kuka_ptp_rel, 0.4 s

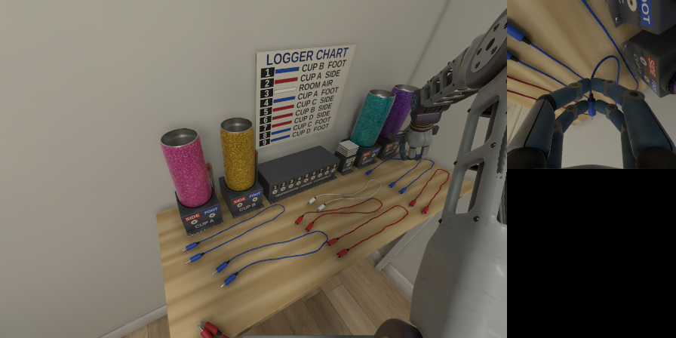R joints 30 45 77 -20 40 -10, 923 -419 83, 17 -35 -92, 98 -8 21, 0, tips 18 -6 144, 18 5 145, -18 11 146, -18 -11 146. Torso joints 353. Base. Head 0 39. Camera 317 190 515, 77 0 -64, 0 -100 0

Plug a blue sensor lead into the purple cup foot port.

PTP_REL {A1 0.18, A2 1.53, A3 0.91, A4 -11.09, A5 -6.53, A6 -33.75}
